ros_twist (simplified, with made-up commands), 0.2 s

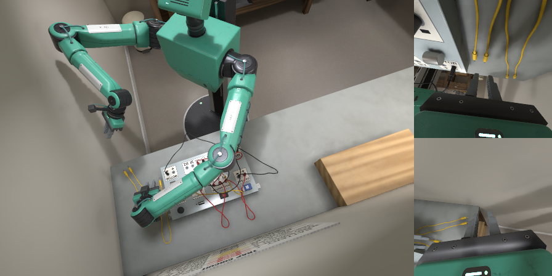R 615 -154 211, 65 -27 -71, -39 -92 0, 22. L 695 107 71, -47 -52 -71, 74 -67 0, 21. Base. Camera 650 506 1033, -28 -28 -92, -54 84 -10

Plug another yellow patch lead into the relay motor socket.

right_twist: {linear: {x: 0.000, y: 0.000, z: 0.000}, angular: {x: 0.00, y: 0.00, z: 0.00}}
right_gripper: {position: 0.022}
left_twist: {linear: {x: -0.003, y: -0.004, z: -0.079}, angular: {x: 0.02, y: 0.00, z: 0.04}}
left_gripper: {position: 0.021}
cmd_vel: {linear: {x: 0.000, y: 0.000}, angular: {z: 0.00}}
